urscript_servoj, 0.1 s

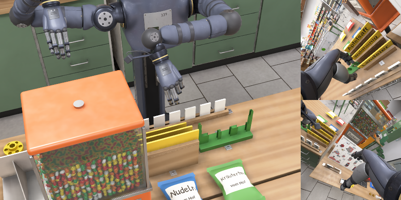R joints 23 100 29 113 105 -99 28, 355 -406 1268, 0 0 -100, 100 0 0, 96, tips 15 -12 123, 21 106 124, 4 106 125, -13 107 122, -28 104 102. L joints 103 -2 -88 83 63 -101 77, 544 -78 1091, 2 24 -97, -100 -2 -2, 34, tips 15 -21 124, 24 -69 126, 6 -72 125, -10 -40 66, -21 -39 60. Torso joints 685. Base. Camera 1567 -397 2041, -73 17 -67, 27 96 -4
servoj([0.3949, 1.7420, 0.5021, 1.9788, 1.8239, -1.7287, 0.4917]) # right
rq_move(0) # right
set_thumb([0.015, -0.012, 0.123]) # right
set_index([0.021, 0.106, 0.124]) # right
set_middle([0.004, 0.106, 0.125]) # right
set_ring([-0.013, 0.107, 0.122]) # right
set_little([-0.028, 0.104, 0.102]) # right
servoj([1.7973, -0.0311, -1.5339, 1.4481, 1.0938, -1.7684, 1.3430]) # left
rq_move(164) # left
set_thumb([0.015, -0.021, 0.124]) # left
set_index([0.024, -0.069, 0.126]) # left
set_middle([0.006, -0.072, 0.125]) # left
set_ring([-0.010, -0.040, 0.066]) # left
set_little([-0.021, -0.039, 0.060]) # left
set_torso([0.685])
set_base([0.000, 0.000, 0.0000])

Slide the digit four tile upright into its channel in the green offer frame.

servoj([0.3958, 1.7404, 0.5016, 1.9794, 1.8231, -1.7292, 0.4920]) # right
servoj([1.7585, -0.1443, -1.6186, 1.4138, 1.0679, -1.8060, 1.4136]) # left
rq_move(187) # left
set_thumb([0.015, -0.024, 0.124]) # left
set_index([0.024, -0.065, 0.126]) # left
set_middle([0.006, -0.067, 0.125]) # left
set_base([0.000, 0.000, 0.0003])
